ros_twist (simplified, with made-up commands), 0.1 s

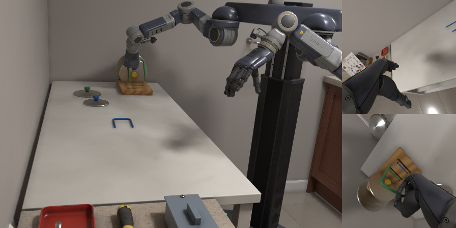R 190 -716 167, -41 -88 -24, 0 26 -96, 0, tips 18 38 105, 19 53 108, 6 45 63, -10 43 56, -22 42 51. L 454 182 237, 0 0 -100, -95 30 0, 96, tips 15 12 123, 21 -106 124, 4 -106 125, -13 -107 122, -28 -104 102. Base. Camera 1413 822 487, -68 -67 -29, -72 69 7

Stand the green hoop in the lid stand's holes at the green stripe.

right_twist: {linear: {x: -0.084, y: -0.111, z: -0.027}, angular: {x: -0.28, y: -0.23, z: -0.41}}
right_gripper: {position: 0.000}
right_thumb: {thumb_x: 0.000, thumb_y: 0.000, thumb_z: 0.000}
right_index: {index_x: 0.000, index_y: 0.000, index_z: 0.000}
right_middle: {middle_x: 0.000, middle_y: 0.000, middle_z: 0.000}
right_ring: {ring_x: 0.000, ring_y: 0.000, ring_z: 0.000}
right_little: {little_x: 0.000, little_y: 0.000, little_z: 0.000}
left_twist: {linear: {x: 0.000, y: 0.000, z: 0.000}, angular: {x: 0.00, y: 0.00, z: 0.00}}
left_gripper: {position: 0.096}
left_thumb: {thumb_x: 0.000, thumb_y: 0.000, thumb_z: 0.000}
left_index: {index_x: 0.000, index_y: 0.000, index_z: 0.000}
left_middle: {middle_x: 0.000, middle_y: 0.000, middle_z: 0.000}
left_ring: {ring_x: 0.000, ring_y: 0.000, ring_z: 0.000}
left_little: {little_x: 0.000, little_y: 0.000, little_z: 0.000}
cmd_vel: {linear: {x: 0.000, y: 0.000}, angular: {z: 0.00}}
